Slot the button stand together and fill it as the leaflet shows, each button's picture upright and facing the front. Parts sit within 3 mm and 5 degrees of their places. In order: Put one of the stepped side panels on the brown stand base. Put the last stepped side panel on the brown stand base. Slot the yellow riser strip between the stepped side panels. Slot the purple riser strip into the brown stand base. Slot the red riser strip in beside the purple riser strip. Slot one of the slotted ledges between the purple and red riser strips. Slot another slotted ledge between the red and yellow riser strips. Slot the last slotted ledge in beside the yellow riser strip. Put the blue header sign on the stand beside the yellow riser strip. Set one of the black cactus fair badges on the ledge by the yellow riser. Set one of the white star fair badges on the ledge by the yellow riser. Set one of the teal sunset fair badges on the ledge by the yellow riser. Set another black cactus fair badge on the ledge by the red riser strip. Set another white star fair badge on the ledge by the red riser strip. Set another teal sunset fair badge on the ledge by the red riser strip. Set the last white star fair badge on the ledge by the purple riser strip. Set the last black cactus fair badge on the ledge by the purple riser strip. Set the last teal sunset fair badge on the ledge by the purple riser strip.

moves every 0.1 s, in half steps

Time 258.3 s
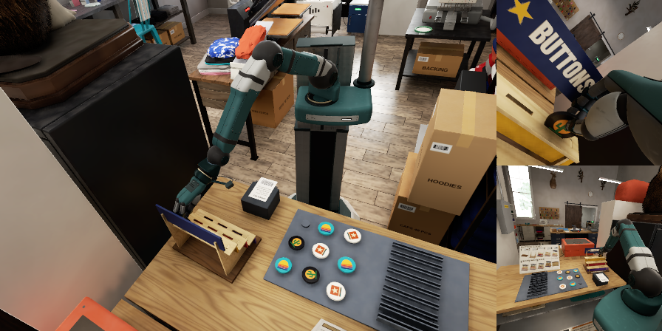C543 R420697403460589479442458430004t515536624i524554625m506556626e503601479

hold
Rt501503499i500499500
Rt500501500i500499500m500499500
Rt500499500i500501500m500501500
Rt500497500i500504500m500504500
Rt500497500
hold
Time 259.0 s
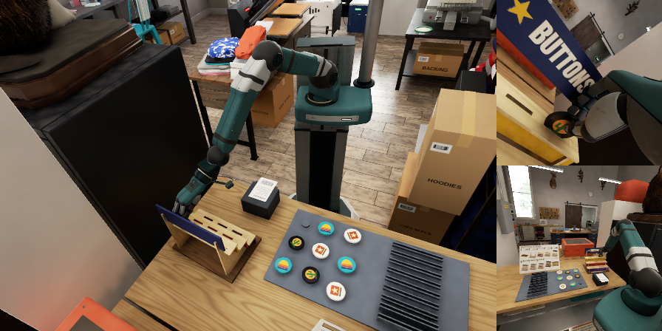C543 R420697403460589479442458430011t514533625i524558625m506560626e503601479

Ri500502500m500502500
Rt501500500i500502501
hold
Ri500501500
hold
Rm500499500
Ri500501500
R502500500500498502500
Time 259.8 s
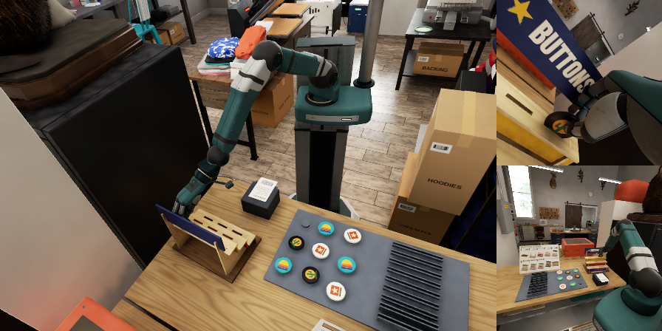C543 R420697403460589479442458430013t515533625i524560625m506560626e503601479

R502500498506494511500
R504500499511488520500
R507502497514486523500
R507500497514486523500
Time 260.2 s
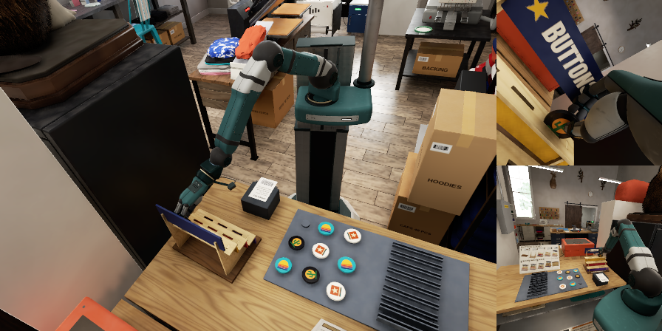C543 R421697403451585482453457423013t515533625i524560625m506560626e503601479

R505500497514486525500
R505502497514488525500
R504504499514488525500
R504502499512490523500
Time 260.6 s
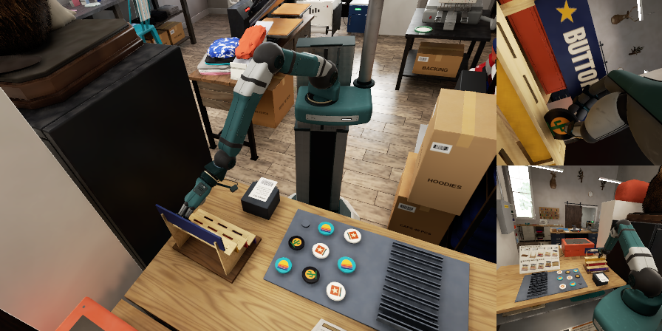C543 R421697402437576485470458414013t515533625i524560625m506560626e504602478

R503500496506494513500
R500498498
hold
R500498500
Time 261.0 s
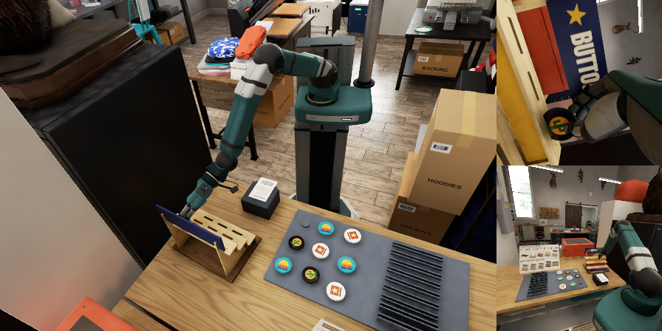C543 R421696402433573485475459413013t515533625i524560625m506560626e504602477

R500494500
R502488502
R502480502
R503474505
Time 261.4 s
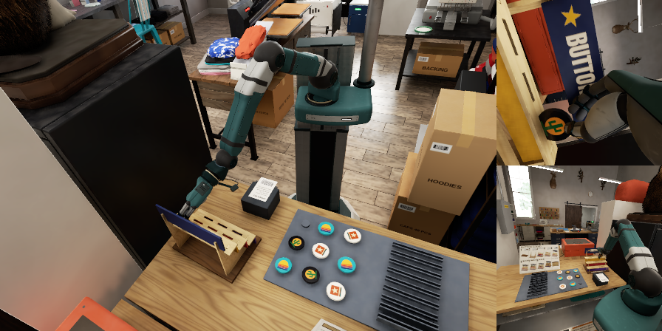C543 R422694402433573485475459413013t515533625i524560625m506560626e505600478

R508470512
R511470516
R508484514
hold
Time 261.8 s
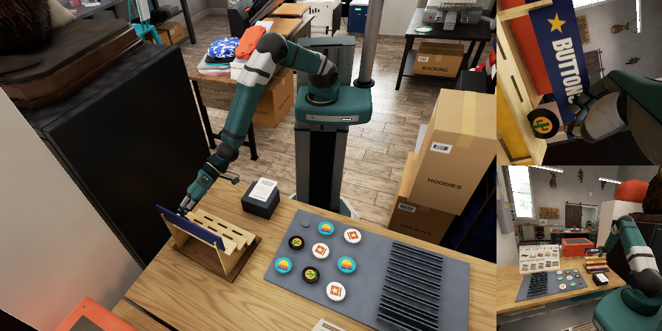C543 R424688405433573485474459413013t515533625i524560625m506560626e507595480

hold
hold
R499502496502496509500t500498500i500502500m500503500
R498506489507492520500
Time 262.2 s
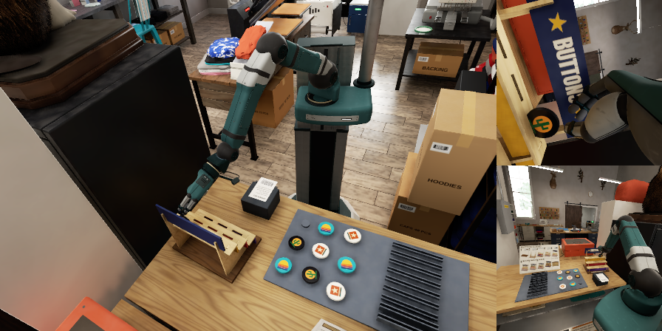C543 R423689405431571485476459412013t515532625i524561625m506561626e507596480

R498512487505492525500
R500512490505492525500
R499508492505494519500
R499506494504496513500
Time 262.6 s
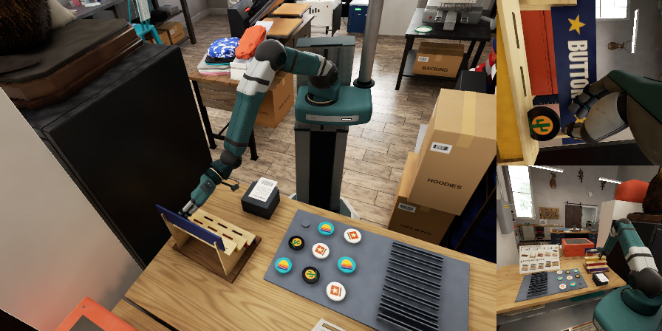C543 R422690402421559484488460409017t515531625i524562625m506563626e505600477

R501514496502498509500
R500524498
R500526498
R500524500
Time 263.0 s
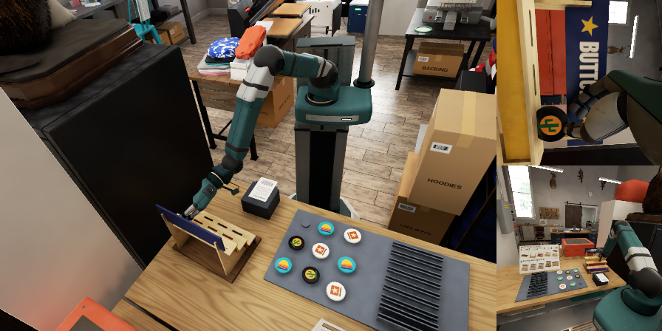C543 R422694401419556483491460409017t515531625i524562625m506563626e504604476

R500516500
R498504498
R499500496
R499500496498500498500
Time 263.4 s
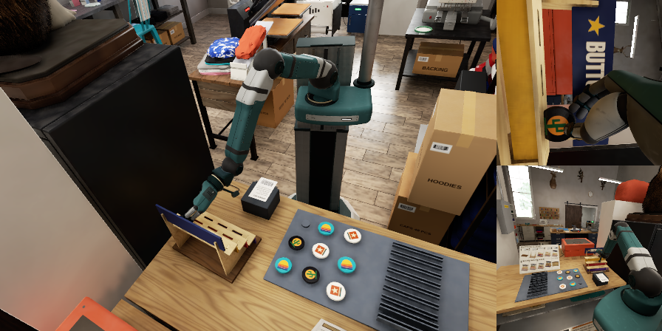C543 R422696401419556483491460409017t515531625i524562625m506563626e503605475

hold
R500498500500500500500
R500492502
R502488502
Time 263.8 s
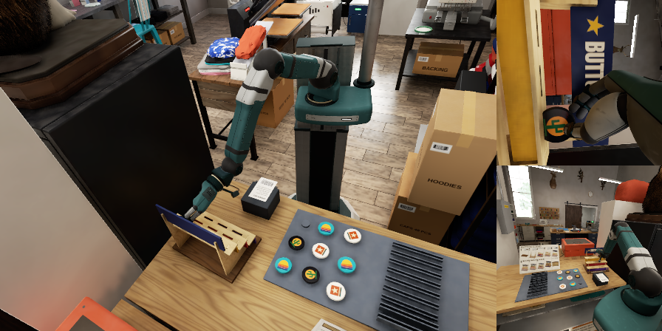C543 R422696401419557483491460409017t515531625i524562625m506563626e503605475

R502482502
R503474505
R508470512
R511470518
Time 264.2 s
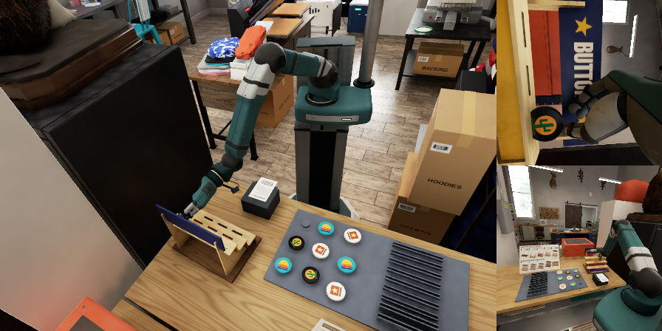C543 R423691402419557483491460409017t515531625i524562625m506563626e505600477

R508482514
R501494504500500500500
hold
hold
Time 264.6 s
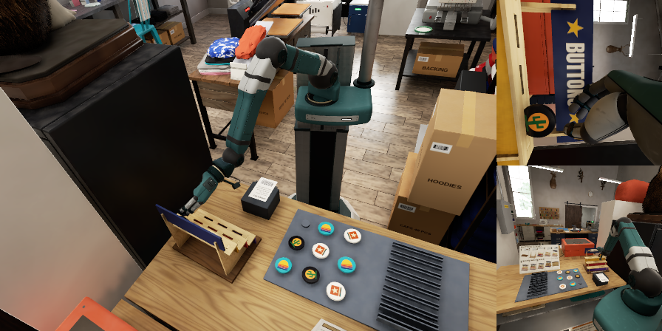C543 R424688404419557484490460409017t515531625i524562625m506563626e506598478

R543510500500496490500t500495500i500505500m500505500
R584520495500494480500t500486500i500515500m500514500
R599522494502492476500i500514500
R601524494502492476500
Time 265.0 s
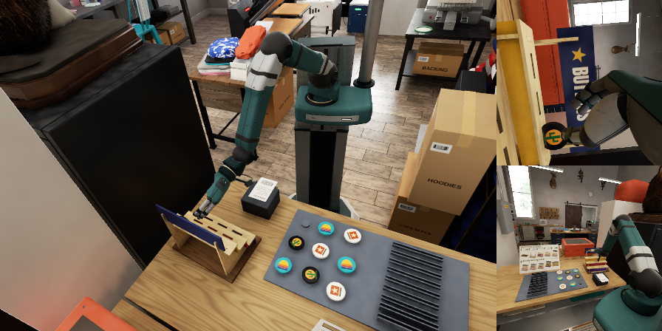C543 R439692403427566481489462408039t515520625i524574625m506574626e511593478

R600524496502492476500
R599524494504494476500
R599524494504494476500
R601524494504492476500
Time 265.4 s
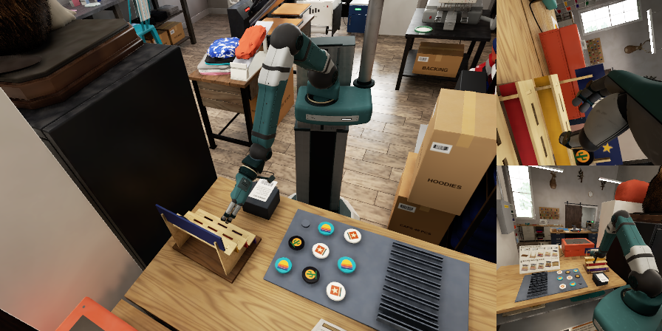C543 R461698402441578479488466407045t515517625i524577625m506577626e519589477

R601524492506492477500
R601526492508492477500
R599524492508492477500
R599524490508494477500
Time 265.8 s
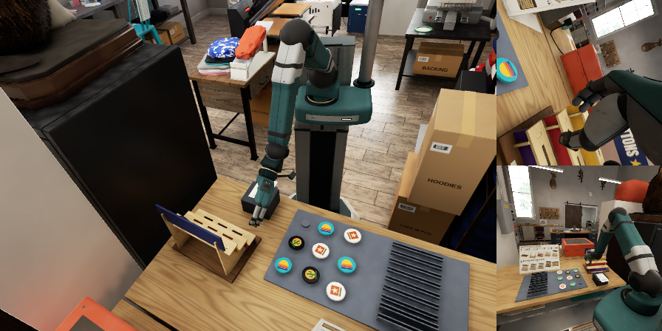C543 R483704401456588481488473405045t515517625i524577625m506577626e527586475

R601526492508492477500
R601524490510492479500
R601524490510492479500
R603524493512492480500
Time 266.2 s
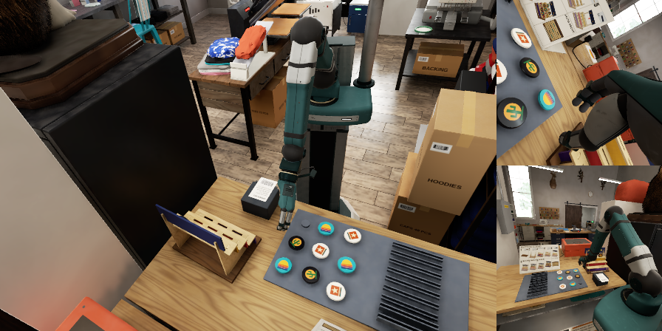C543 R505710399472595485489481402045t515517625i524577625m506577626e534585472

R603524493511492482500
R601524490511492482500
R603526491513492482500
R603526491515492484500
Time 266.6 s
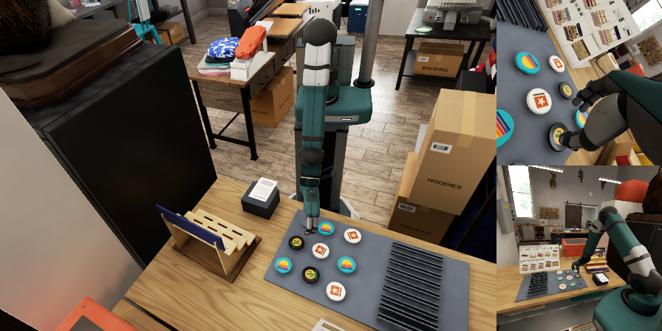C543 R527715398485599493493492401045t515517625i524577625m506577626e543586469

R605526491515492486500
R605526491515492486500
R603526491517492487500
R599524490516494489500
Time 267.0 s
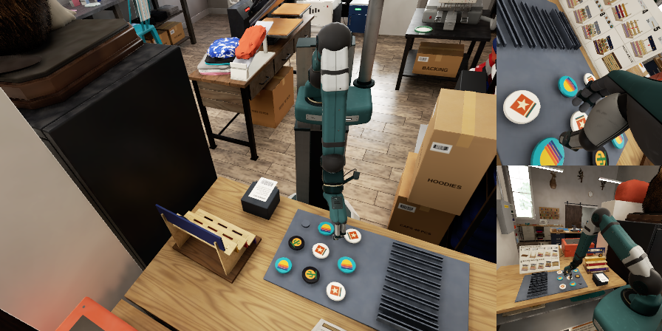C543 R550721396495600505499505400045t515517625i524577625m506577626e552589464

R583520493514494492500
R562514497509496494500
R535506498
hold
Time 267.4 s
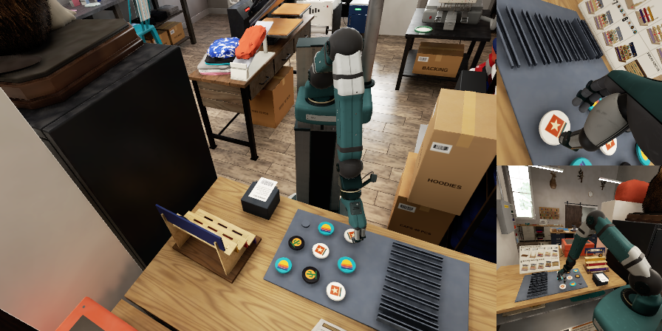C543 R563724396499599512502512401045t515517625i524577625m506577626e558592461

hold
R502500500
R502504500
R500526498
